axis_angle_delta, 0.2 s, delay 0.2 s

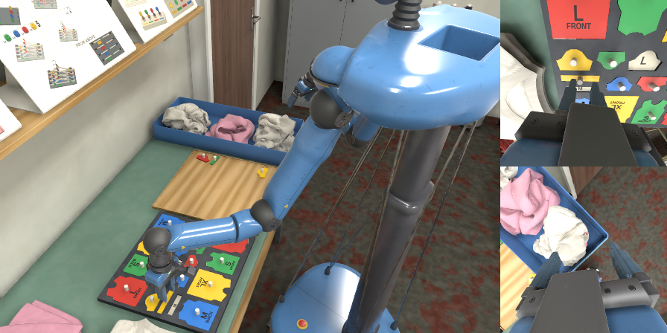R 517 -308 227, 41 -9 -91, -21 -98 0, 94. L 290 658 59, 0 0 -100, 22 -97 0, 28. Base. Camera -355 1058 1105, 51 -60 -62, -75 -66 2

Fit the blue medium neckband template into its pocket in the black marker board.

right position: 0.0 0.0 0.0
left position: 1.3 -7.7 0.8; rotation: 0.15 -0.02 -0.99 0.7
